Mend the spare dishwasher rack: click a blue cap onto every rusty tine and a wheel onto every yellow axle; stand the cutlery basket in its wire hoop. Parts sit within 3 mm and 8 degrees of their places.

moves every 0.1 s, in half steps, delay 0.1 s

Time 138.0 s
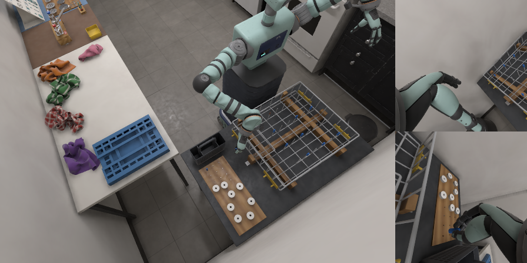C563 R526771359467594507477499403004t513531604i520547605m505548605e484707417 L659684446500600500448500586081t513510603i518411604m503410605e681668527

R591446537502480500500e543480479
R593452539500480500500
R596464542500480500500
R597478546500480500500
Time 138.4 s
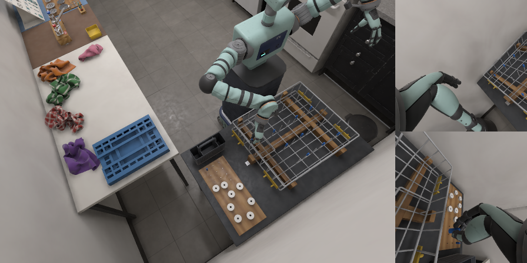C563 R546760367466594502492500400004t513531604i520547605m505548605e493703413 L659684446500600500448500586081t513510603i518411604m503410605e681668527

R596492552500480500500
R593500559500480500500
R587504566500480500500
R578506576502480500500
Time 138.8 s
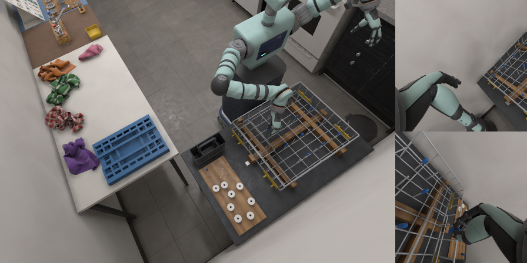C563 R570758379466594496509499400004t513531604i520547605m505548605e511701407 L659684446500600500448500586081t513510603i518411604m503410605e681668527

R570506584502480498500
R563504589500480498500
R561506592500480500500
R561506592502480500500
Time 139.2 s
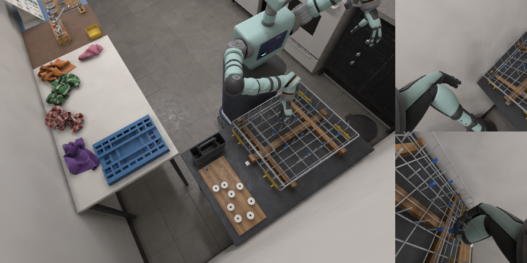C563 R583760395467594492523499403004t513531604i520547605m505548605e522699406 L659684446500600500448500586081t513510603i518411604m503410605e681668527

R561506594502480500500
R559504592502480500500
R559504592502480500500e589496519
R559506590500480500500e588500521
